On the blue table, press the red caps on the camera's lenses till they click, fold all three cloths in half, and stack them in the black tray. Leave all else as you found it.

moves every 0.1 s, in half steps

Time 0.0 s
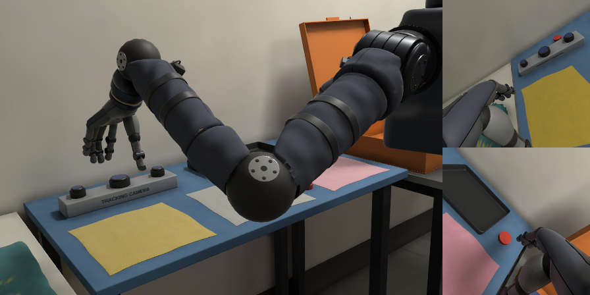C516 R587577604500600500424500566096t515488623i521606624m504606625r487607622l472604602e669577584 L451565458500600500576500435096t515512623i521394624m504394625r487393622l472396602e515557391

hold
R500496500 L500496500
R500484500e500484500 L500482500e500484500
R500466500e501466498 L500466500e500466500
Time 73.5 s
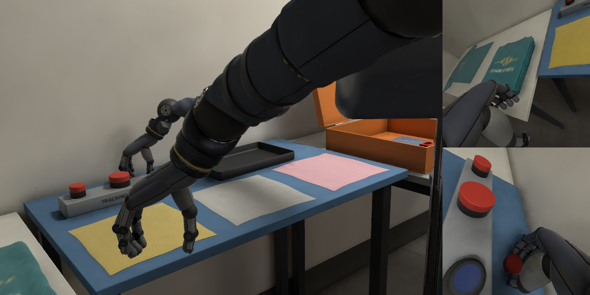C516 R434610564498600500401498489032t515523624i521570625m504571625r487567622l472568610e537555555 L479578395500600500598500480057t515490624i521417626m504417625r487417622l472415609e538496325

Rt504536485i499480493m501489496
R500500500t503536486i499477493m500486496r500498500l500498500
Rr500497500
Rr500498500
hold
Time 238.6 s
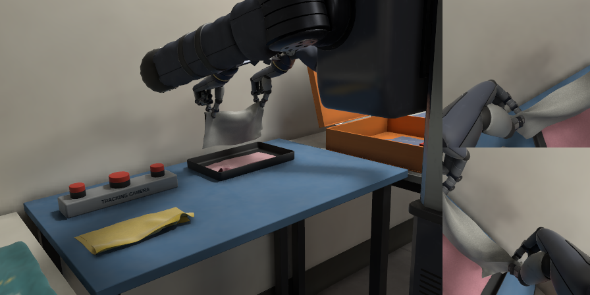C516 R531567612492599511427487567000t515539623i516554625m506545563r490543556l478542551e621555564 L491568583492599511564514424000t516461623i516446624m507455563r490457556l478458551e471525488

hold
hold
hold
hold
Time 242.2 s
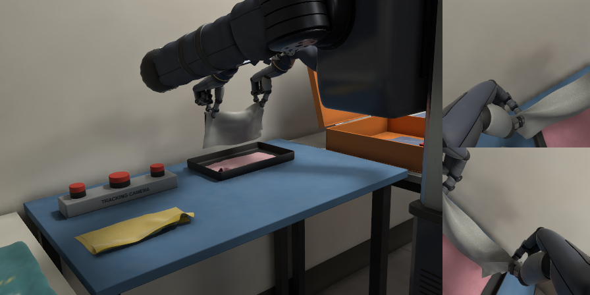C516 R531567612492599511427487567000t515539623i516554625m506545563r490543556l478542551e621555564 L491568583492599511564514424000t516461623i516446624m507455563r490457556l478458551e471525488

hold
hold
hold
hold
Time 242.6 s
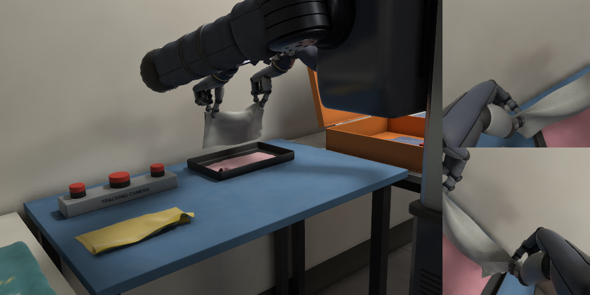C516 R531567612492599511427487567000t515539623i516554625m506545563r490543556l478542551e621555564 L491568583492599511564514424000t516461623i516446624m507455563r490457556l478458551e471525488

hold
hold
hold
hold
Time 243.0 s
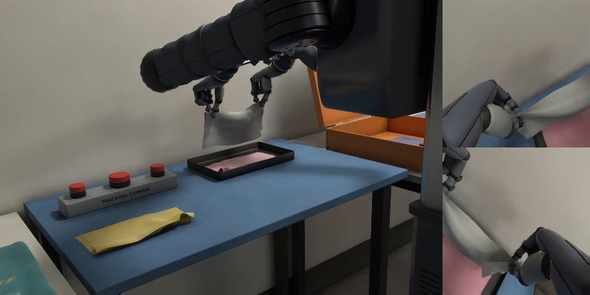C516 R531567612492599511427487567000t515539623i516554625m506545563r490543556l478542551e621555564 L491568583492599511564514424000t516461623i516446624m507455563r490457556l478458551e471525488

hold
hold
hold
hold
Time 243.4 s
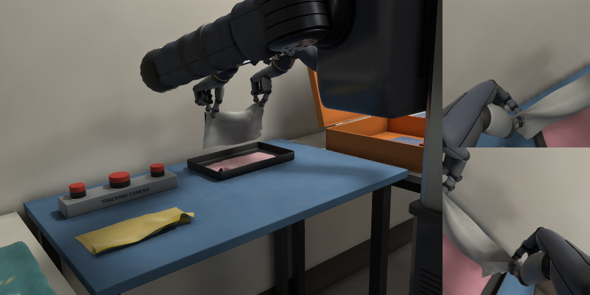C516 R531567612492599511427487567000t515539623i516554625m506545563r490543556l478542551e621555564 L491568583492599511564514424000t516461623i516446624m507455563r490457556l478458551e471525488

hold
hold
hold
hold
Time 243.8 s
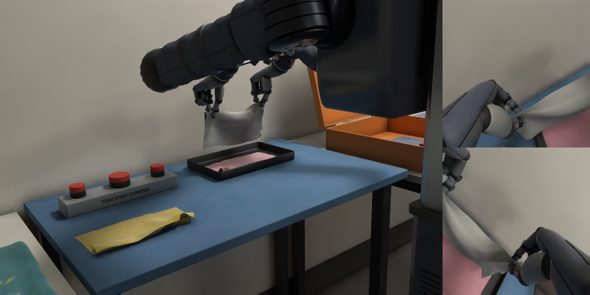C516 R531567612492599511427487567000t515539623i516554625m506545563r490543556l478542551e621555564 L491568583492599511564514424000t516461623i516446624m507455563r490457556l478458551e471525488

hold
hold
hold
hold
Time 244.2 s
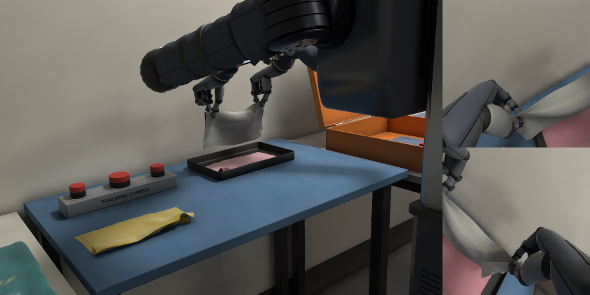C516 R531567612492599511427487567000t515539623i516554625m506545563r490543556l478542551e621555564 L491568583492599511564514424000t516461623i516446624m507455563r490457556l478458551e471525488

hold
hold
hold
R505502484502500504500 L504502483502500501500
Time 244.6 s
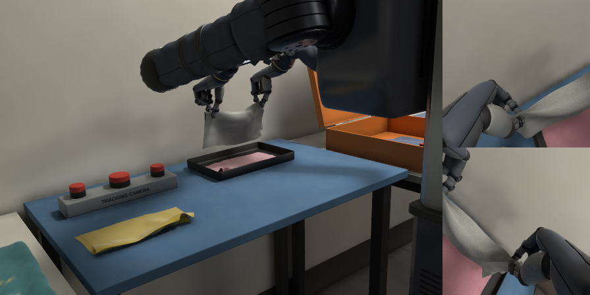C516 R531567612492599511427487567000t515539623i516554625m506545563r490543556l478542551e621555564 L491568583492599511564514424000t516461623i516446624m507455563r490457556l478458551e471525488

R512506467504500505500 L510506466505500503500
R516510449507500504500 L515512448507500504500
R519512438508500505500 L518514435507500507500
R521514435510500507500 L518514431509500508500e480512461
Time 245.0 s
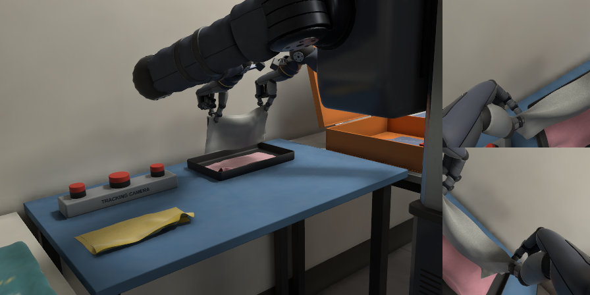C516 R534569603488598516428480566000t515539623i516554625m506545563r490543556l478542551e627560559 L494570573488598516563520425000t516461623i516446624m507455563r490457556l478458551e467528481

R521516435510500507500 L520516432510500507500e483514460
R520516436508500505500 L520514436508500505500e486516462
R519514441508500505500 L517514440507498504500e490516467
R516510453507500504500 L512510453506498506500e493514474
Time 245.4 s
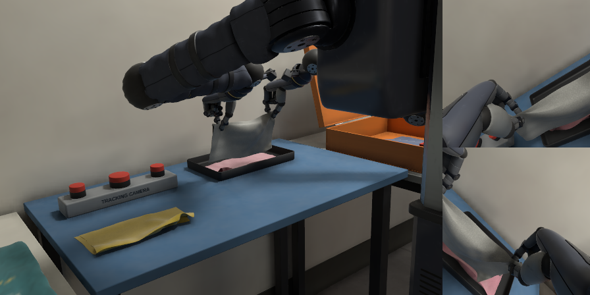C516 R538573589483596523429472565000t515539623i516554625m506545563r490543556l478542551e636567550 L498573559484596523563528427000t516461623i516446624m507455563r490457556l478458551e464532472

R511508469503500502500 L509508468504500505500e496508483
R504504486501500503500 L505504484
hold
hold
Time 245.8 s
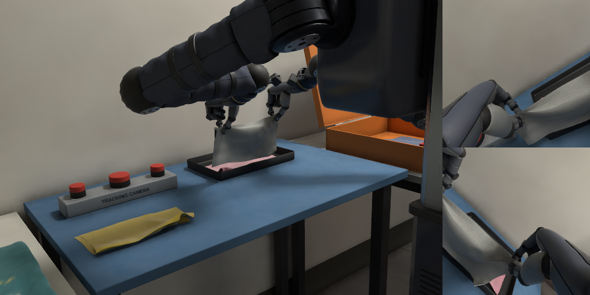C516 R540573585481595525430469564000t515539623i516554625m506545563r490543556l478542551e639568547 L499574555481595525562531428000t516461623i516446624m507455563r490457556l478458551e463533470

R500500500
hold
hold
hold
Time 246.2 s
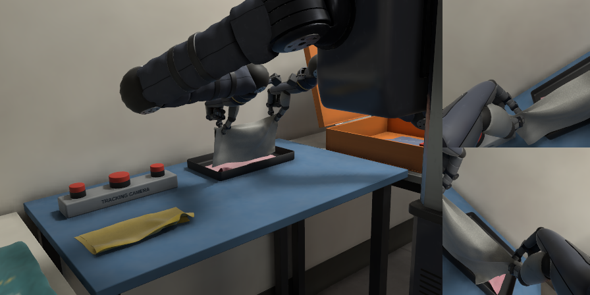C516 R540574585481595525430470564000t515539623i516554625m506545563r490543556l478542551e639568547 L499574555481595525562531428000t516461623i516446624m507455563r490457556l478458551e463533470

hold
hold
hold
hold
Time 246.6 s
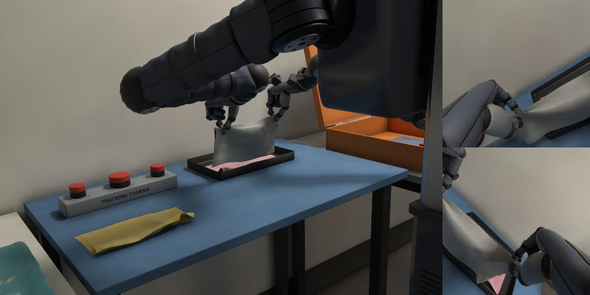C516 R540574585481595525430470564000t515539623i516554625m506545563r490543556l478542551e639568547 L499574555481595525562531428000t515461623i516446624m507455563r490457556l478458551e463533470

hold
hold
hold
hold
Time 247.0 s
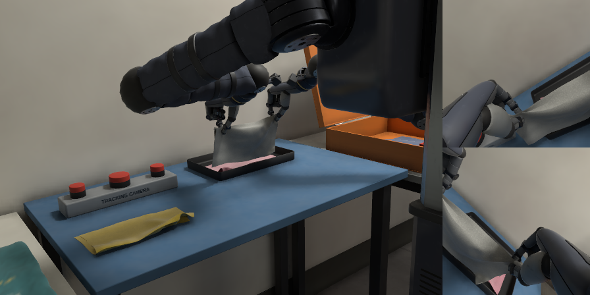C516 R540574585481595525430470564000t515539623i516554625m506545563r490543556l478542551e639568547 L499574555481595525562531428000t515461623i516446624m507455563r490457556l478458551e463533470

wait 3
R501502498 L501504498
R504516493502500501500 L504518493502500501500
R509532487503500502500 L510532488503500502500
R515540481505500503500e534508477 L515538481503500502500
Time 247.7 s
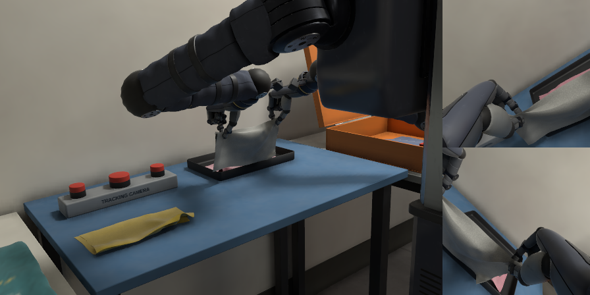C516 R540577583481595526430468564000t515539623i516554625m506545563r490543556l478542551e641570545 L500578553481595526562532428000t515461623i516446624m507455563r490457556l478458551e464535469

R517542478e536508473 L517540478503500502500
R519538474503500502500 L519536474503500502500
R521530471 L521530471503500502500
R523526467502500501500 L523526467
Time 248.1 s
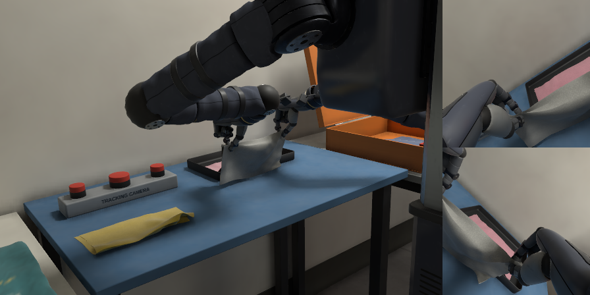C516 R545585578479594528430466563000t515539623i516554625m506545563r490543556l478542551e649571538 L504585548479594528561535429000t515461623i516446624m507455563r490457556l478458551e466541467

R524524466 L524524466e506516494
R526522464 L526520464
R527518462 L527518462
R529518462 L528518461
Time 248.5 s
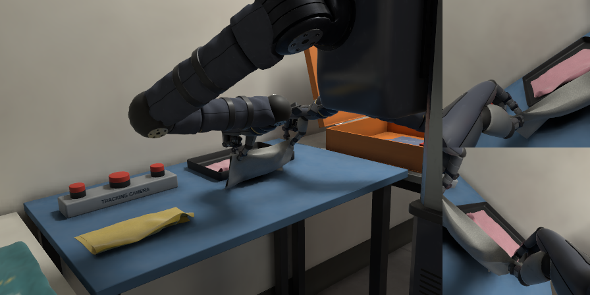C516 R550590570479593529430465563000t515539623i516554625m506545563r490543556l478542551e656572531 L510590540479594528561535429000t515461623i516446624m507455563r490457556l478458551e467545465

R529518462499500497500 L528518461498500499500
R527518462 L528518464e510516495
R526522464497500498500 L526522464498500499500e511514498
R526528464 L526528464497500498500
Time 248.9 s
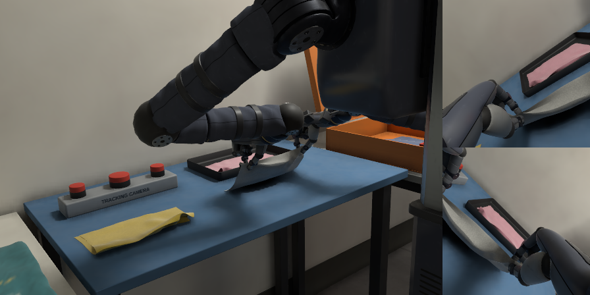C516 R557594562480594527430467563000t515539623i516554625m506545563r490543556l478542551e663572525 L516594532480594528561534429000t515461623i516446624m507455563r490457556l478458551e470549463

R524532466497500498500 L524532466495500497500
R523536467497500498500 L523534467
R521536471497500498500e523492479 L522538469497500498500
R520536473497500498500 L520536473497500498500
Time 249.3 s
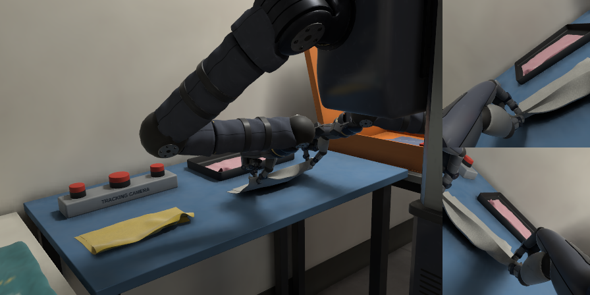C516 R562602554481595525429469564000t515539623i516554625m506545563r490543556l478542551e669570519 L521602524482595525562531428000t515461623i516446624m507455563r490457556l478458551e473554460

R517532478497500498500 L518532476
R516528479 L515526481498500499500
R512522482 L513522484498500499500e508508498
R507512490 L507514490498500499500
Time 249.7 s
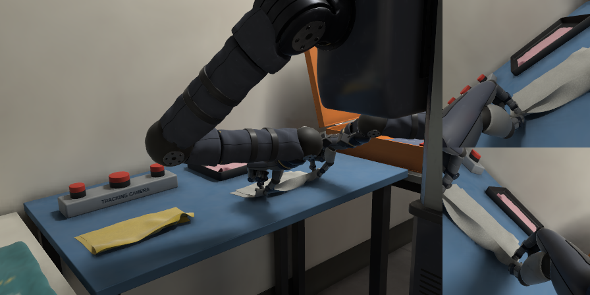C516 R565608550482595524429471564000t515539623i516554625m506545563r490543556l478542551e672569514 L525608520483596524562529427000t515461623i516446624m507455563r490457556l478458551e476557459

hold
hold
hold
R500500500t502514495
Rt501509497i502491497m500500502r500499502l500499501 Lt501491497i501508497m500500502r500501502l501501501
